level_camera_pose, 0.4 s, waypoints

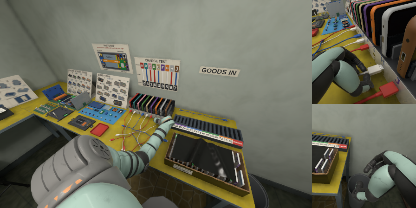R 454 447 -21, -40 82 40, 71 0 70, 14, tips 14 21 91, 14 58 92, 6 37 62. L 1 642 593, 19 82 54, 94 0 -33, 1, tips 14 -29 91, 15 -48 92, 6 -36 62. Base. Head 43 35. Camera 1461, -2 61 79, 100 4 0
R614612245460582540571500570014t500500500i500500500m500500500 L500661398519582554594500467001t500500500i500500500m500500500 B500500500 E500500

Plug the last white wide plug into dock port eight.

Ri500501500 L501660399519582555595500467000t501489494i502513493m500500496
